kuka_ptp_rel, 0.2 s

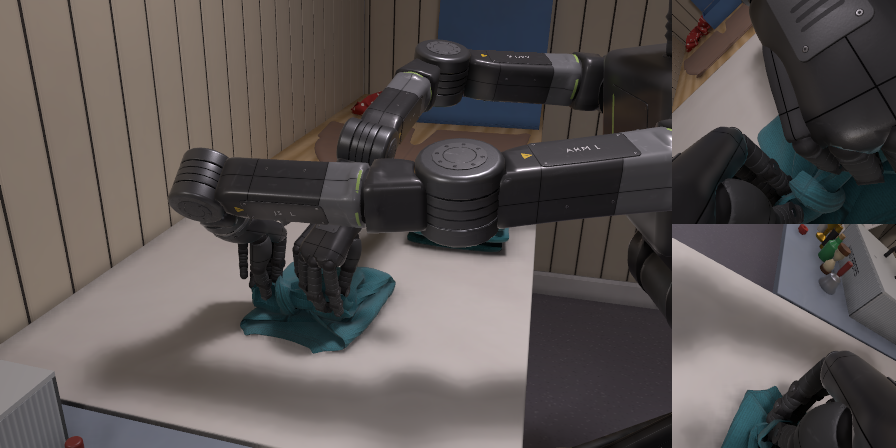R joints 103 -4 -104 70 -90 45 -163, 518 187 49, -2 -4 -100, 50 87 -5, 0, tips 15 42 124, 22 52 126, 6 53 125, -13 47 122, -28 49 109. L joints 91 13 -77 24 116 -94 -97, 622 142 47, -2 -4 -100, 31 95 -5, 0, tips 16 -37 125, 22 -53 127, 3 -50 127, -12 -47 122, -28 -49 109. Torso joints 209. Base. Camera 437 944 479, 10 -92 -38, -99 -10 -1

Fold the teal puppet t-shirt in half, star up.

R: PTP_REL {A1 -0.01, A2 0.14, A3 -0.03, A4 0.09, A5 0.01, A6 -0.04, A7 -0.06}
L: PTP_REL {A1 0.04, A2 -0.11, A3 0.03, A4 0.06, A5 -0.02, A6 0.05, A7 0.17}
